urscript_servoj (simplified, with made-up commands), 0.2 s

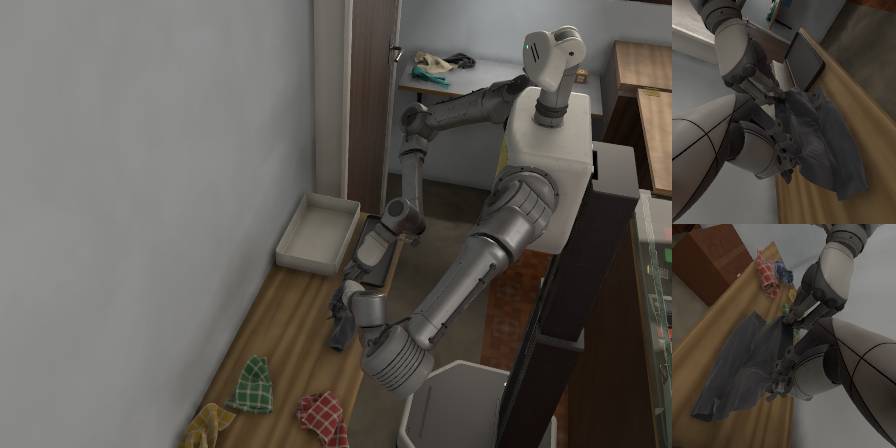R joints 51 33 -104 111 -16 -47 47, 464 56 118, 50 2 -87, 14 98 10, 0, tips 17 43 135, 26 53 135, 6 52 136, -11 51 132. L joints 37 67 -93 113 -42 -17 60, 464 190 118, 51 -1 -86, -15 98 -10, 0, tips 17 -43 135, 26 -55 135, 7 -54 136, -12 -51 132. Torso joints 906. Base. Camera 178 1222 1371, 21 -72 -66, -96 -29 1
right: servoj([0.8915, 0.5725, -1.8092, 1.9365, -0.2738, -0.8210, 0.8229])
right: rq_move(255)
right: set_thumb([0.017, 0.043, 0.135])
right: set_index([0.026, 0.053, 0.135])
right: set_middle([0.006, 0.052, 0.136])
right: set_ring([-0.011, 0.051, 0.132])
left: servoj([0.6484, 1.1670, -1.6291, 1.9706, -0.7340, -0.2989, 1.0436])
left: rq_move(255)
left: set_thumb([0.017, -0.043, 0.135])
left: set_index([0.026, -0.055, 0.135])
left: set_middle([0.007, -0.054, 0.136])
left: set_ring([-0.012, -0.051, 0.132])
set_torso([0.906])
set_base([0.000, 0.000, 0.0000])

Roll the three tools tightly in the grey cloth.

right: servoj([0.8307, 0.5554, -1.8228, 1.9417, -0.3903, -0.8883, 0.8015])
right: set_thumb([0.020, 0.067, 0.126])
right: set_index([0.021, 0.041, 0.130])
right: set_middle([0.006, 0.045, 0.132])
left: servoj([0.5311, 1.1609, -1.5570, 1.9831, -0.8515, -0.3430, 1.0328])
left: set_thumb([0.020, -0.064, 0.126])
left: set_index([0.023, -0.044, 0.130])
left: set_middle([0.006, -0.046, 0.132])
set_base([0.000, 0.000, 0.0002])
